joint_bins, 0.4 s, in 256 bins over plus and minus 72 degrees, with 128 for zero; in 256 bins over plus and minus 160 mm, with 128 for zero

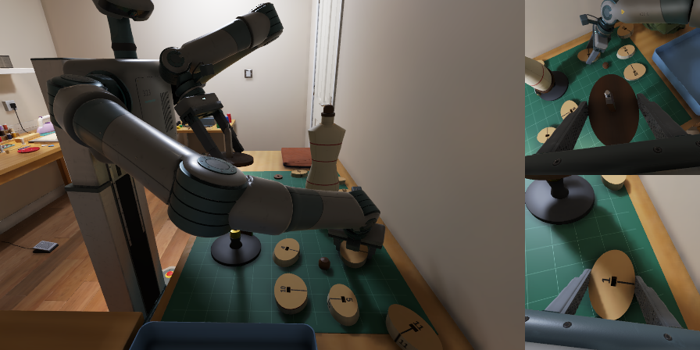R joints 75 34 -98 71 -71 44 -48, 743 -139 19, 17 53 -83, 95 -30 0, 77. L joints 117 -9 -92 129 -102 87 125, 390 -151 310, 53 -15 -83, -26 -97 1, 89. Torso joints 699. Base. Camera 563 -780 528, -13 91 -40, 99 13 -2

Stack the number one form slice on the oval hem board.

128 128 129 127 129 128 127 134 113 120 106 128 105 126 141 157 128 128 128 128
